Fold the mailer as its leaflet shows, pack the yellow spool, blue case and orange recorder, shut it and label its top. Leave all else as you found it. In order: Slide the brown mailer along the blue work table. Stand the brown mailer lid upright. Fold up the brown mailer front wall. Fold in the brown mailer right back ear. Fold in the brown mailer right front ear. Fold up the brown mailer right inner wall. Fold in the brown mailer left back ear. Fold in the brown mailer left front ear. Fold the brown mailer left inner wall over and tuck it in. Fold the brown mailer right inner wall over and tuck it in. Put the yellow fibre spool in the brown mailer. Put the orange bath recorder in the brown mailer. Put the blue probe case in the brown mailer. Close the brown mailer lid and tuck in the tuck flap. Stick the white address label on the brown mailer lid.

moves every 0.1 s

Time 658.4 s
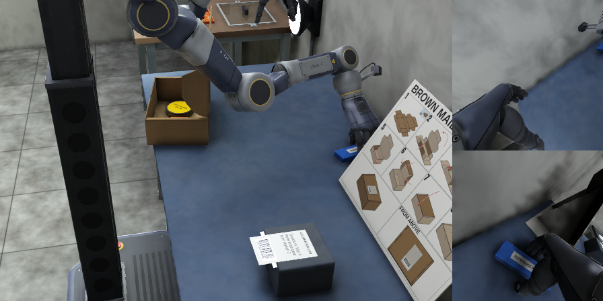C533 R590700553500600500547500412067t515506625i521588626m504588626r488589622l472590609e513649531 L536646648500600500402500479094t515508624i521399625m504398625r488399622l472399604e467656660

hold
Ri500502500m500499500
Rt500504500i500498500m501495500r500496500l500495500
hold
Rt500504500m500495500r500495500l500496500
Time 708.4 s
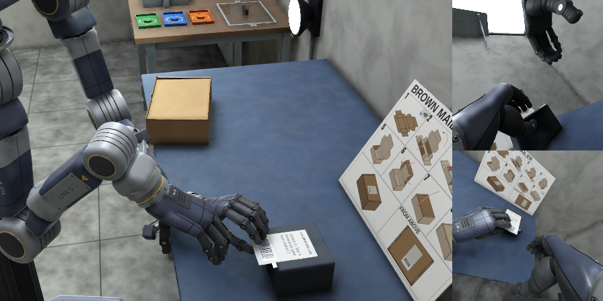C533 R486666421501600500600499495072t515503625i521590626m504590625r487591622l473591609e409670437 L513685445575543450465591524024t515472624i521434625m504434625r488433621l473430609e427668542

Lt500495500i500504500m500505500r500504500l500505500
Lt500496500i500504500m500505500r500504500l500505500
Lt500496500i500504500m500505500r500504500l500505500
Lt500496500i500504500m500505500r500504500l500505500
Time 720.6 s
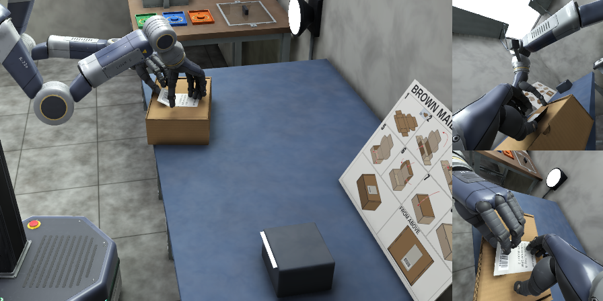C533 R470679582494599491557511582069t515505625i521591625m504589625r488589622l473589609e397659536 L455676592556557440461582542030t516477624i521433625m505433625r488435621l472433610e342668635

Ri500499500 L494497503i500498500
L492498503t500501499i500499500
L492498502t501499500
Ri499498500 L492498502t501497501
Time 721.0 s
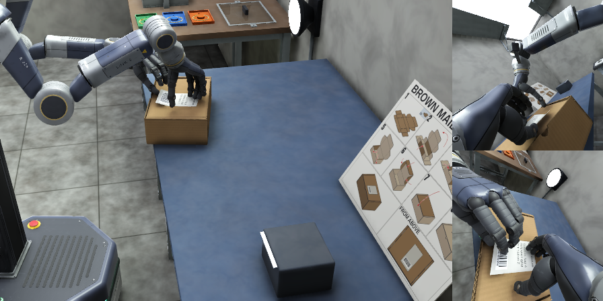C533 R470679582494599491557511582069t515505625i521590625m504589625r488589622l473589609e397659537 L452675593556557440461582542035t515481623i521431625m505431625r488430622l472428610e340667633

L495500500500500501500t500496501
L498500500t500496501
Ri500498500
Ri500497500
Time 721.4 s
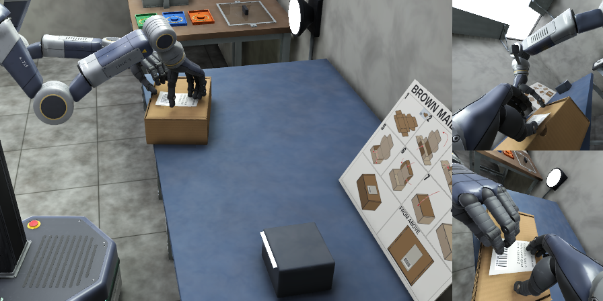C533 R470679582494599491557511582069t515505625i521589625m503589625r488589622l473589609e397659537 L451675593556557440461582542031t516476624i521431625m505430625r488430622l472428610e339666632

Rm500506502
hold
Ri500501500
hold
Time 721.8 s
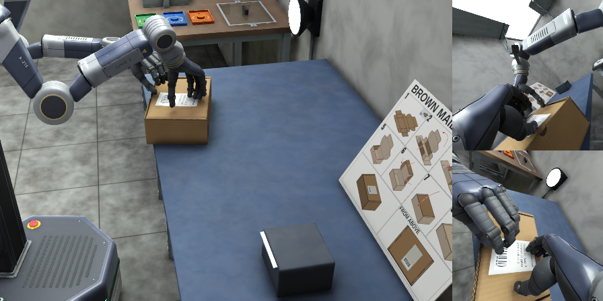C533 R470679582494599491557511582067t515505625i521587625m504589625r488589622l473589609e397659537 L451675593556558440461582542030t516476624i521431625m505430625r488430622l472428610e339666632

L501500499
hold
hold
hold
Rm499505503
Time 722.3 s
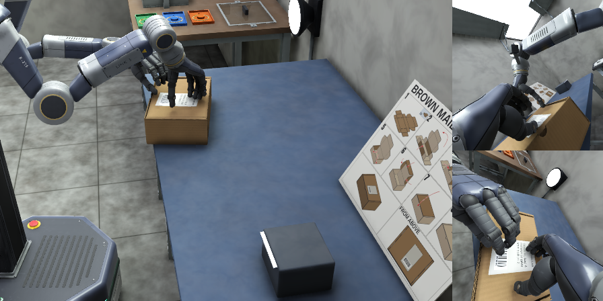C533 R470679582494599491557511581068t515505625i521588625m504589625r488589622l473589609e397659537 L451675593556558440461582542030t516476624i521431625m505430625r488430622l472428610e339666632

Le500501505
Le499502510
L500500500e499502512
Le500502511
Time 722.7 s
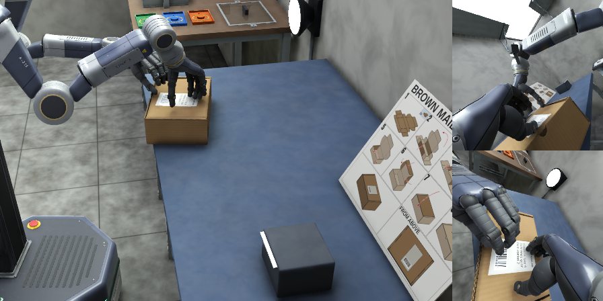C533 R470679582494599491557511582068t515505625i521588625m504588626r488589622l473589609e397659537 L451675593556557440461582542030t516476624i521431625m505430625r488430622l472428610e339667636

Rm499506501 L499500500t499504500i500495500m499496500r500496500l500496499e498501509
L490500503500501500500t499513500i500487500m499487500r500489500l501490499e491498503
L480498507t500519500i500481500m500481500r500484501l501484500
L471496514500501500500t500515500r500486500
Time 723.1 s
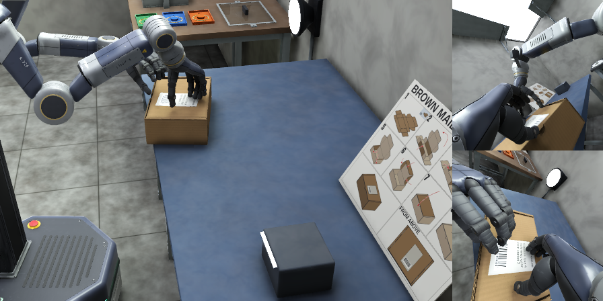C533 R470679582494599491557511582068t515505625i521588625m504588625r488589622l473589609e397659537 L445674595555557440461582542059t515489625i521415626m504415625r488417622l473413610e335666636

R498506497 L467495522t500512500r500491500
R497498498 L475492532t500504500l500497499
R495489499498501502500 L487490540l499497499
R489486500 L495488544
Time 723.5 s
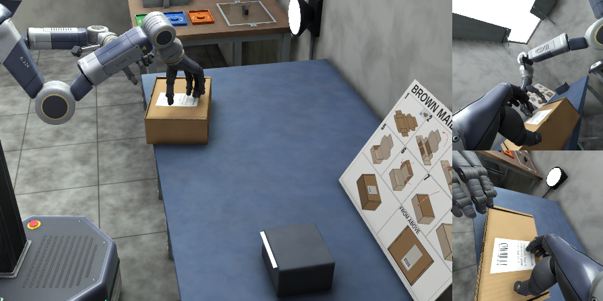C533 R469676581493599489557513581070t515505625i521588625m503594627r488589622l473589609e398658537 L436671609555557440461582542070t515496625i521411626m504411625r488411622l473409609e328662630

R479487501499501501500m500496499 L497487546
R465493501m501495498 L496488547
R456498501 L496488546
R463503500m501498499 L497488546
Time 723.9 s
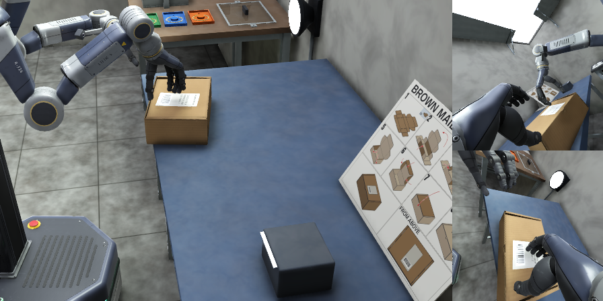C533 R454674582492599489558513580068t515505625i521588625m504589625r488589622l473589609e390663537 L435666630555557439461582542070t515496625i521411626m504411625r488411622l473409609e335665632

R476506500m500499500 L498489543
R489510500 L499494526
R496513500 L500498508
R498514500
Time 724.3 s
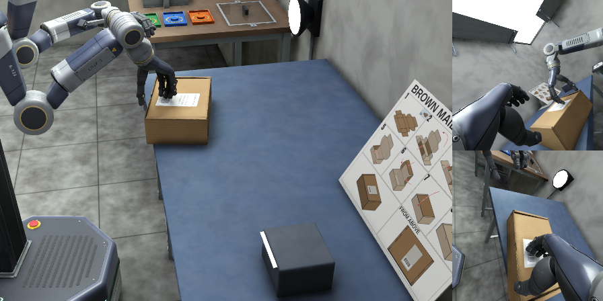C533 R449679582492599489558514580068t515505625i521588625m504588625r488589622l473589609e383666537 L435663639555557439461582542070t515496625i521411626m504411625r488411622l473409609e343668635

R499512499
R499508499
R499505498m500501501
R499490496499501501500
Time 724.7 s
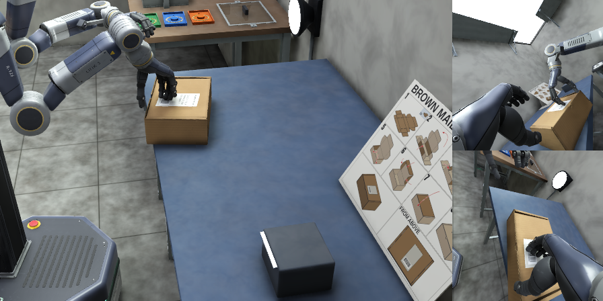C533 R449680582493599490558513581067t515505625i521588625m504588625r488589622l473589609e382666537 L435663639555557439461582542070t515496625i521411626m504411625r488411622l473409609e343668635

R499474491500501500500m500501501 L500500500
R500470479502502498500
R500476466504504496500
R499482458506505495500
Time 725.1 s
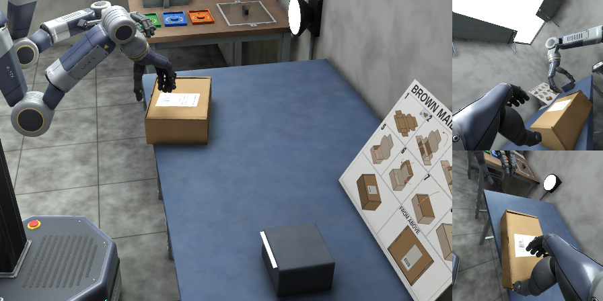C533 R450669571497600495562506578068t515505625i521588625m504589626r488589622l473589609e384665535 L435663639555557439461582542070t515496625i521411626m504411625r488411622l473409609e343668635

R500484455507506494500
R501484454507506494500
R501485455507506494500
R500485455506506494500
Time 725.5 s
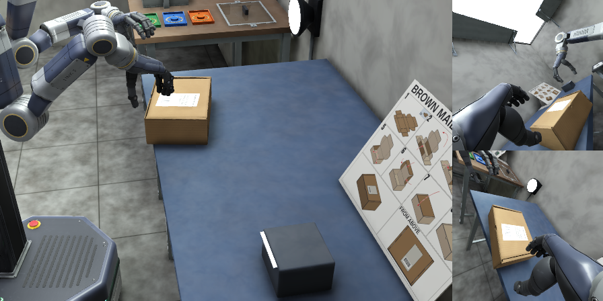C533 R451662552506600506569492572068t515505625i521588625m504589626r488589622l473589609e379667532 L435663639555558439461582543070t515496625i521411626m504411625r488411622l473409609e343668635

R500486458506505495500
R500491474504503497500
hold
R499499500
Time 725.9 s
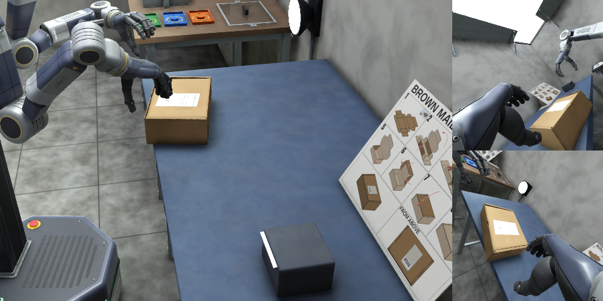C533 R451659542510599510571486569068t515505625i521588625m504589626r488589622l473589609e379666530 L435663639555558439461582543070t515496625i521411626m504411625r488411622l473409609e343668635

hold
hold
hold
hold
L498500500
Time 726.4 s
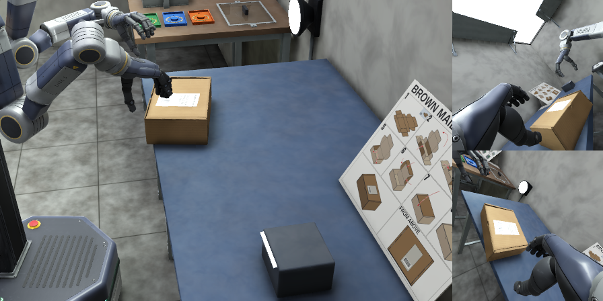C533 R451659543510599510571486569068t515505625i521588625m504589626r488589622l473589609e379666530 L435663639555558439461582543070t515496625i521411626m504411625r488411622l473409609e343668635

hold
hold
hold
hold
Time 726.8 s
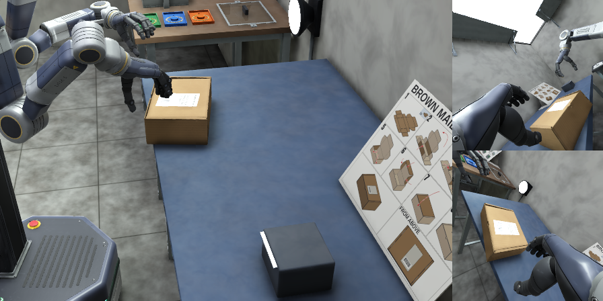C533 R451659543510599510571486569068t515505625i521588625m504589626r488589622l473589609e379666530 L434664639555558439461582543070t515496625i521411626m504411625r488411622l473409609e342668635

hold
hold
hold
hold
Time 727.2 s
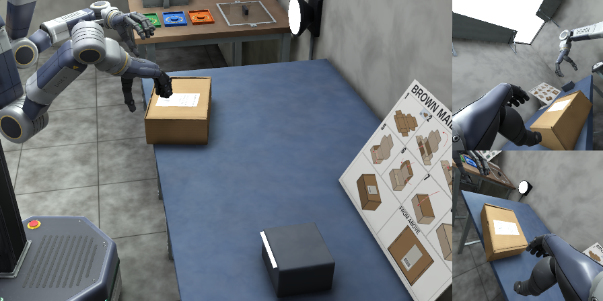C533 R451659543510599510571486569068t515505625i521588625m504589626r488589622l473589609e379666530 L434664639555558439461582543070t515496625i521411626m504411625r488411622l473409609e342668635

done
